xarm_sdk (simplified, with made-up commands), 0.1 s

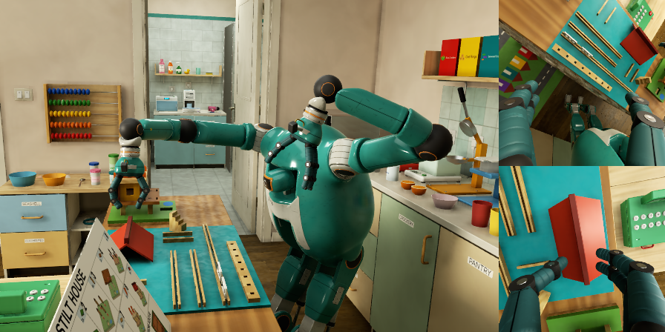R 660 -103 152, 12 17 -98, 88 -48 2, 41, tips 0 -30 146, 12 29 146, -12 29 147. L 366 318 316, 30 -23 -92, 16 -94 29, 126, tips 0 75 145, 12 -73 147, -12 -73 147. Base. Camera 1092 1226 578, -54 -81 -21, -84 55 3
right.set_servo_cartesian([660.1, -102.5, 152.4, 178.7, -11.9, 61.4])
right.set_gripper_position(280)
right.move_thumb(0.0, -30.0, 145.6)
right.move_index(11.5, 28.6, 146.5)
right.move_middle(-11.5, 28.5, 146.8)
left.set_servo_cartesian([366.0, 318.1, 316.5, 162.5, -14.4, 14.4])
left.set_gripper_position(850)
left.move_thumb(0.0, 75.0, 145.0)
left.move_index(11.5, -72.8, 146.9)
left.move_middle(-11.5, -73.3, 146.7)
base.move(0.0, 0.0, 0.0)

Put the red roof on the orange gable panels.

right.set_servo_cartesian([667.5, -84.6, 127.1, 177.6, -12.9, 67.4])
right.move_thumb(0.0, -30.1, 145.6)
right.move_index(11.5, 28.4, 146.8)
right.move_middle(-11.5, 28.8, 146.9)
left.set_servo_cartesian([366.0, 318.3, 316.4, 162.5, -14.4, 14.4])
left.move_thumb(0.0, 74.9, 145.1)
left.move_index(11.5, -73.8, 146.9)
left.move_middle(-11.5, -74.2, 146.8)
base.move(0.0, 0.2, 0.0)
